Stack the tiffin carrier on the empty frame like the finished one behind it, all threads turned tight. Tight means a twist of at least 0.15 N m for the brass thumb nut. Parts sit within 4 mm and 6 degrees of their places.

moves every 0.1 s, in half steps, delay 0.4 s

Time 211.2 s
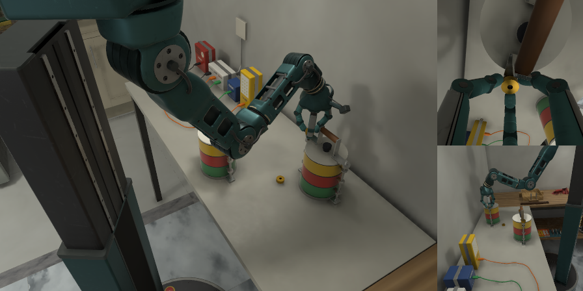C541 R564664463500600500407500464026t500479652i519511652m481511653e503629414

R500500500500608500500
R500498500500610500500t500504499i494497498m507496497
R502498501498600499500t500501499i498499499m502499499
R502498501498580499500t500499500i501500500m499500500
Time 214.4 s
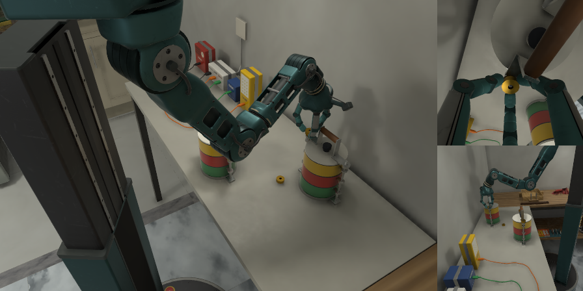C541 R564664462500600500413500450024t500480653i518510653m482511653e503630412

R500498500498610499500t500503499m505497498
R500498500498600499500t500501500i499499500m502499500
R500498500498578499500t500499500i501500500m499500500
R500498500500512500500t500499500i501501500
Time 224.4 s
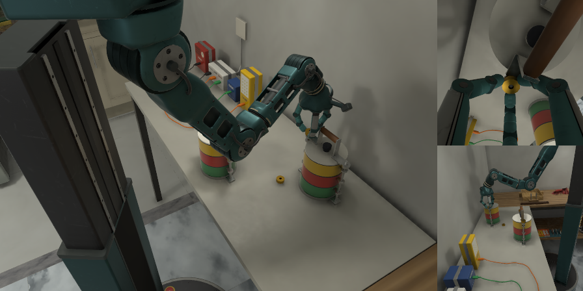C541 R564664463500600500412500452023t500481651i518510651m483510652e503630412

R501498498500500500500
R501500498499508502500
R501500498499544502500i494497498m507496497
R501500498500584500500
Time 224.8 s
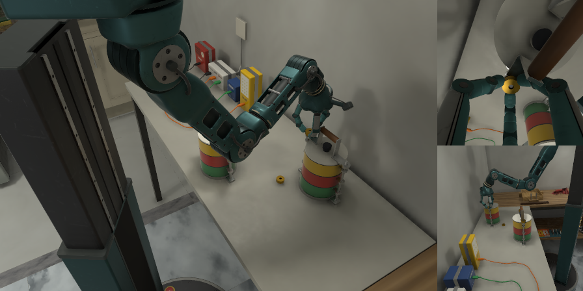C541 R564664463500600501413500451023t500481651i518510651m483510652e503630411

R500500497498606499500
R500500500498608499500i496498498m505497498
R500500500500600500500t500501499i499499499m502499499
R500498500500578500500t500499500i501500500m499500500
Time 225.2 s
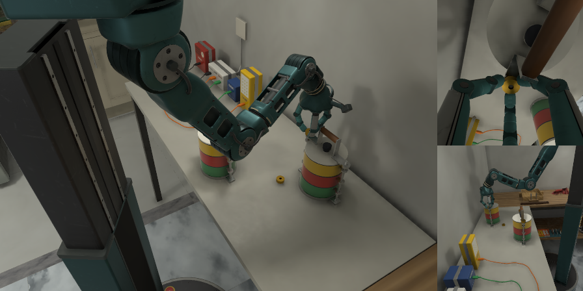C541 R564664463499600500404499471023t500481651i518510651m483510652e503629413

R500500500500510500500i501501500m499501500
R500500500500440500500t500498500i501501500m498501500
R498500499500404500500
R500498497500394500500t500501501i502501501m501499501
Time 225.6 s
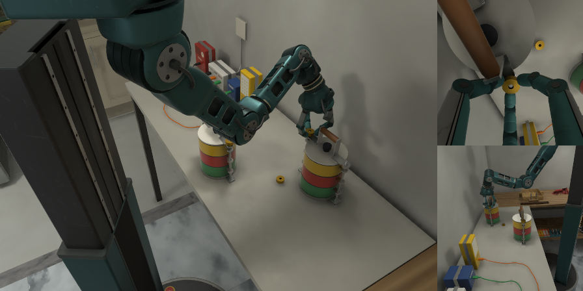C541 R564664463500600501410500543024t500481651i518511651m483510652e506624421

R501500498500392500500t500500501i499500500m501499500
R503500500501398498500t500504499i495497498m506497498
R503500500501440498500t500507497i490494496m510495495
R500500497500492500500i491495496m510494495
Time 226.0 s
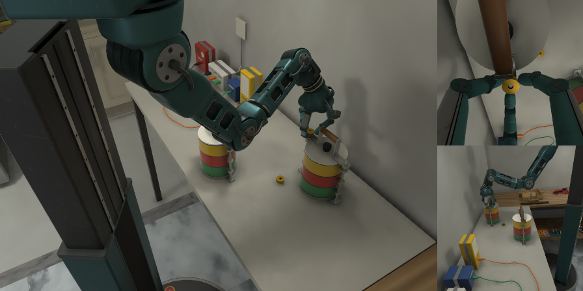C541 R564664463499600500400499503027t500479651i520511651m481511652e504626418

R500500497500548500500
R501500498500588500500t500503498i494497497m508496496
R501500498500606500500t500504498i493496497m509495496
R500500500498608499500i495497498m507496497
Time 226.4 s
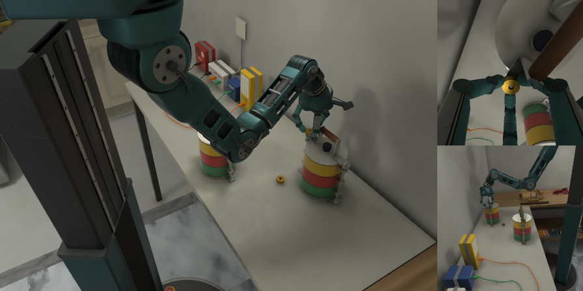C541 R564664463500600500413500451023t500482651i518510651m482510652e503630412

R500500500498602499500t500501500i498499499m502499499
R500500500500580500500t500499500i501500500m499500500
R501500498500510500500t500499500m499501500
R500500500499440502500t500498500i501501500m499501500
